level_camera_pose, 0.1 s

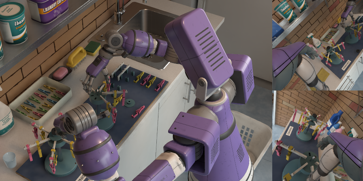R -158 1245 1366, 1 100 -6, -77 -3 -63, 90, tips 15 -6 125, 24 99 125, 6 99 125, -10 40 66. L -197 1029 874, 0 100 0, 62 0 -78, 90, tips 15 6 124, 23 -99 125, 6 -99 125, -10 -40 66. Base. Camera 1477, 1 68 73, 100 -1 0
R461811592501600494423497437090t500500500i500500500m500500500r500500500 L451757469500600500562500422090t500500500i500500500m500500500r500500500 B500500500

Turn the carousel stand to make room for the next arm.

R460814589500600500424500435090 Lm500500501
